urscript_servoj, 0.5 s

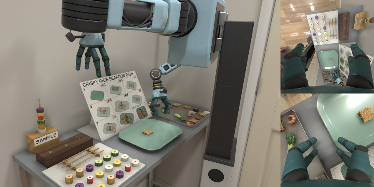R joints 3 64 -47 101 77 -68 -26, 245 -284 63, -33 29 -90, 66 75 0, 51, tips 19 -34 131, 19 34 131, -19 34 131, -19 -34 131. L joints 92 74 -84 136 -84 95 40, 341 239 391, 0 0 -100, 93 -36 0, 112, tips 19 66 131, 19 -66 131, -19 -66 131, -19 66 131. Torso joints 906. Base. Camera -134 899 560, 38 -87 -30, -91 -41 4
servoj([0.0572, 1.1094, -0.8169, 1.7632, 1.3397, -1.1828, -0.4617]) # right
rq_move(137) # right
set_thumb([0.019, -0.034, 0.131]) # right
set_index([0.019, 0.034, 0.131]) # right
set_middle([-0.019, 0.034, 0.131]) # right
set_ring([-0.019, -0.034, 0.131]) # right
servoj([1.6108, 1.3000, -1.4679, 2.3714, -1.4644, 1.6612, 0.7059]) # left
rq_move(0) # left
set_thumb([0.019, 0.066, 0.131]) # left
set_index([0.019, -0.066, 0.131]) # left
set_middle([-0.019, -0.066, 0.131]) # left
set_ring([-0.019, 0.066, 0.131]) # left
set_torso([0.906])
set_base([0.000, 0.000, 0.0000])

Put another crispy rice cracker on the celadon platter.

servoj([0.0108, 1.1861, -0.6382, 1.3520, 1.7498, -1.0523, -0.4605]) # right
servoj([1.6104, 1.2980, -1.4687, 2.3682, -1.4658, 1.6620, 0.7045]) # left
set_base([0.000, 0.000, 0.0001])
